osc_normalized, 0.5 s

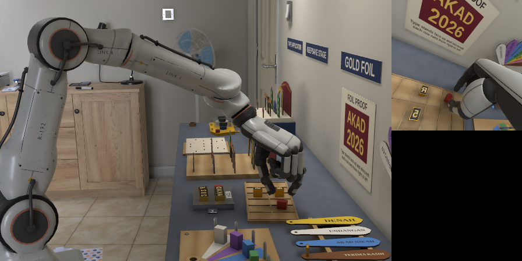R 671 24 864, 3 -2 -100, 77 -64 4, 14, tips 22 42 176, 22 93 177, 9 62 104, -14 57 93, -30 56 84. Base. Camera 85 -990 1298, 33 92 -23, 94 -34 -3

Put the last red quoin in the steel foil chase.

[0.003, 0.001, -0.021, 0.002, 0.005, -0.024, 0.76, -0.012, -0.048, 0.010, -0.012, 0.035, 0.012, -0.001, -0.001, 0.015, 0.000, 0.000, 0.018, 0.001, 0.000, 0.016, 0.000, 0.000, 0.000]
